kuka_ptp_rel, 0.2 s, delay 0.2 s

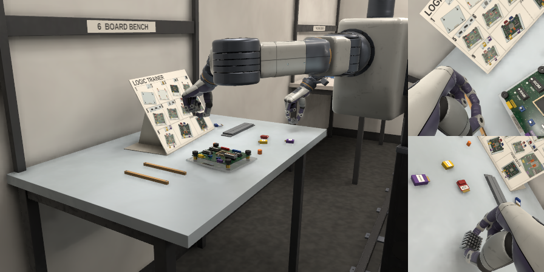R joints 64 79 -83 116 91 -41 -23, 453 -288 62, 0 0 -100, 60 80 0, 13, tips 15 28 124, 15 68 125, 7 44 64, -10 41 57, -22 42 52. L joints 90 81 -93 130 58 -65 58, 469 310 161, -1 0 -100, -100 -1 1, 0, tips 18 -39 106, 19 -51 108, 7 -44 68, -10 -41 60, -22 -40 54. Torso joints 673. Base. Camera -325 1189 433, 64 -72 -27, -75 -66 0

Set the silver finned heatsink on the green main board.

R: PTP_REL {A1 0.33, A2 -6.27, A3 0.62, A4 1.33, A5 -4.07, A6 -1.96, A7 5.59}
R: GRIP(0.0)
R: SET_ring({ring_x -0.4, ring_y 1.3, ring_z -0.7})
L: PTP_REL {A1 0.03, A2 0.07, A3 0.02, A4 0.19, A5 -0.06, A6 -0.08, A7 0.10}
